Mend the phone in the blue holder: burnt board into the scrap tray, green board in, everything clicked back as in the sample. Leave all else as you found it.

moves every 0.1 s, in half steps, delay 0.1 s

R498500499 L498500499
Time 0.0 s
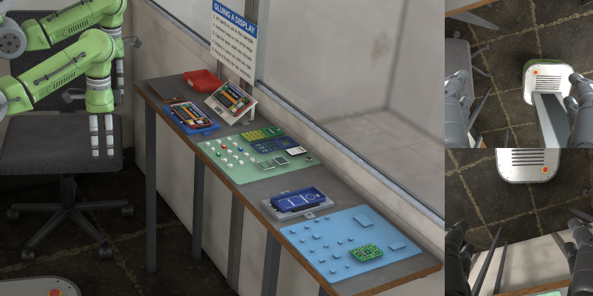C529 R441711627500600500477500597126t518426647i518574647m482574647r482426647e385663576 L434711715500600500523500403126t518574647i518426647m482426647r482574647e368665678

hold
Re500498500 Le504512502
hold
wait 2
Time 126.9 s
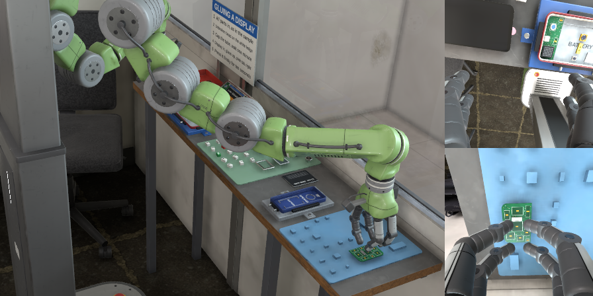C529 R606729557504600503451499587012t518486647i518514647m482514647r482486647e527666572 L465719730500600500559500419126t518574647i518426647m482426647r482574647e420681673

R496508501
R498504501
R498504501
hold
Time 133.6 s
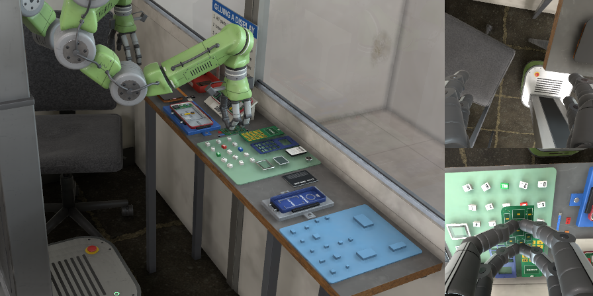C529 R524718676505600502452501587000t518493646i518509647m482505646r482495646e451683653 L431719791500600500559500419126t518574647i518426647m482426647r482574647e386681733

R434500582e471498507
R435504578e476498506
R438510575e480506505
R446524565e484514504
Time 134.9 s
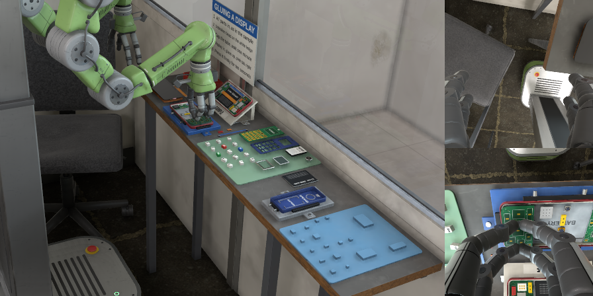C529 R502728704505600503451500587000t518493646i518509647m482505646r482495646e443687654 L431719791500600500559500419126t518574647i518426647m482426647r482574647e386681733

R500500498
hold
R499500498
R499500498
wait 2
R498502500500504500500
R498504501
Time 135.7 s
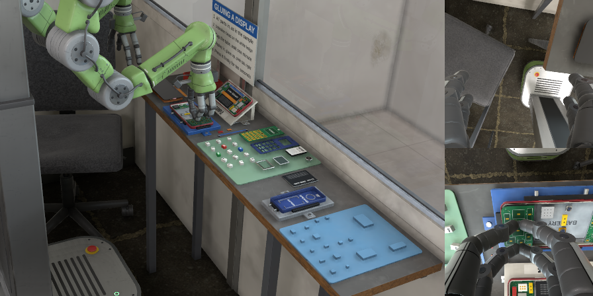C529 R502728703505600503452500588000t518493646i518509647m482505646r482495646e443688654 L431719791500600500559500419126t518574647i518426647m482426647r482574647e386681733

R498504500
R497504497
R497504497
R497506497
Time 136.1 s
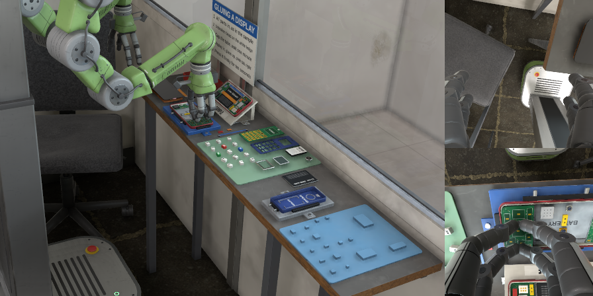C529 R502729703505600503453500588000t518493646i518509647m482505646r482495646e443688654 L431719791500600500559500419126t518574647i518426647m482426647r482574647e386681733

R499508498
R499510498
hold
hold
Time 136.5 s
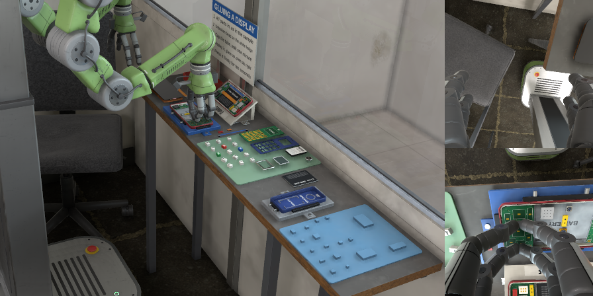C529 R502729703505600503453500588000t518493646i518509647m482505646r482495646e443688654 L430719791500600500559500419126t518574647i518426647m482426647r482574647e386681733

hold
R499502498
R499494498
R498492500
hold
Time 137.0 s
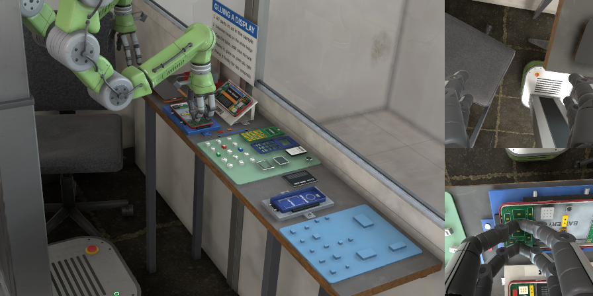C529 R502729703504600502453500588000t518493646i518509647m482505646r482495646e443688654 L431719791500600500559500419126t518574647i518426647m482426647r482574647e386681733

hold
R499498498
hold
hold
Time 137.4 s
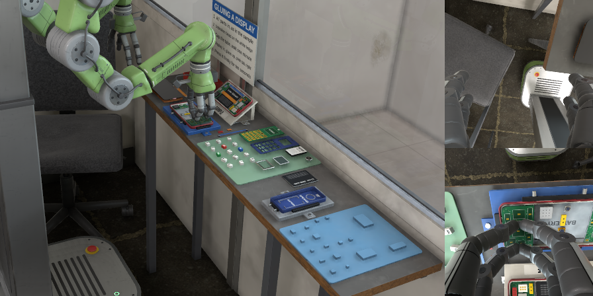C529 R502729703505600503453500588000t518493646i518509647m482505646r482495646e443688654 L431719791500600500559500419126t518574647i518426647m482426647r482574647e386681733

R502502499507498512500
R505502497515496522500
R503500497513496516500
R500500498
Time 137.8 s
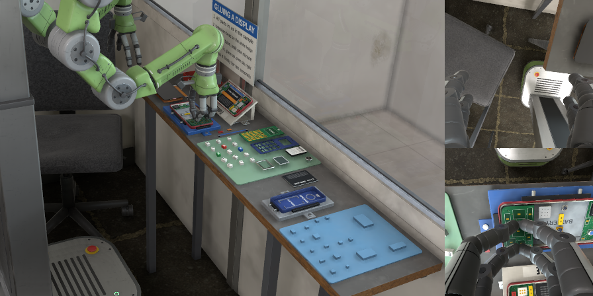C529 R503729703495599509452490587000t518493646i518509647m482505646r482495646e445687655 L431719791500600500559500419126t518574647i518426647m482426647r482574647e386681733

hold
hold
hold
hold
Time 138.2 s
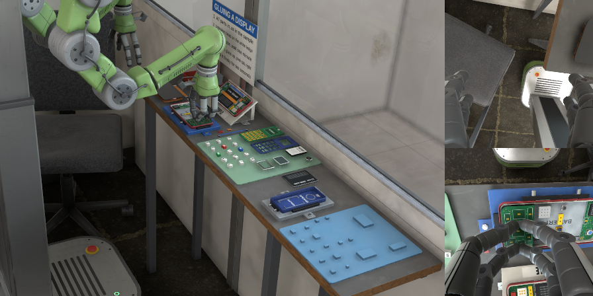C529 R503729704494599510452489587000t518493646i518509647m482505646r482495646e445687655 L431719791500600500559500419126t518574647i518426647m482426647r482574647e386681733

R498500500
hold
R496502499
R496504499
R499504498
R500504498
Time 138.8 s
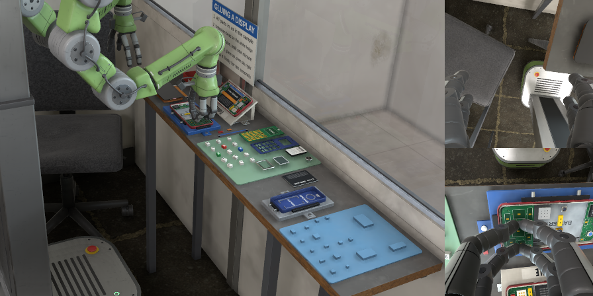C529 R502730704494599510452489587000t518493646i518509647m482505646r482495646e445687654 L431719791500600500559500419126t518574647i518426647m482426647r482574647e386681733

R500504500
R498504500
hold
R499502498
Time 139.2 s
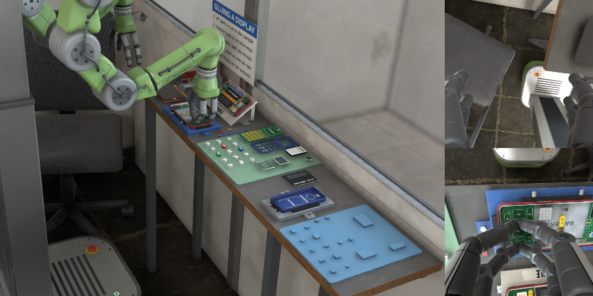C529 R502731704494599510452489587000t518493646i518509647m482505646r482495646e445688654 L431719791500600500559500419126t518574647i518426647m482426647r482574647e386681733

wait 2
R499500498t500516492i500472484m500476486r500524486
R499498498t500507496i500484491m500489493r500511493
Rt500497500i500499498m500503499r500496499
R498498500t500493501i500505499m500508501r500491501
Rt500493501i500506499m500508501
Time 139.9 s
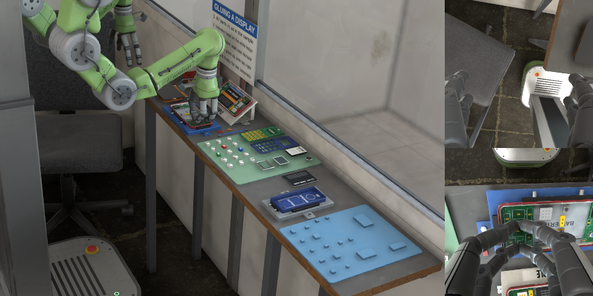C529 R502731704494599510452489587001t518492645i518509646m482507645r482493645e445688654 L431719791500600500559500419126t518574647i518426647m482426647r482574647e386681733

Ri500506500
R498496500i500503500
R495484503500500498500i500501501r500499500
R490474508500500494500t500501500i500499501m500500501
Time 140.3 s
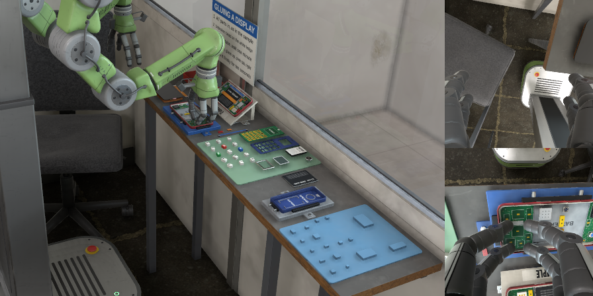C529 R502730704494599510452489587013t518485646i518514646m482514646r482487647e445688654 L431719791500600500559500419126t518574647i518426647m482426647r482574647e386681733

R476478521498500483500t500504499i500496499m500495499r500505498
R463490530498500475500t500501500i500499500m500499500r500501500
R463498530500502475500r500499500
R471502524501502480500
